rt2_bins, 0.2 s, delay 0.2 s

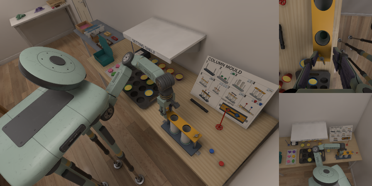R 397 -366 1006, 0 0 -100, -95 31 0, 45. Base. Camera -51 -628 1764, 49 48 -73, 54 -82 -18

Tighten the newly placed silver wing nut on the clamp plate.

0 143 137 127 129 127 129 161 128 128 128
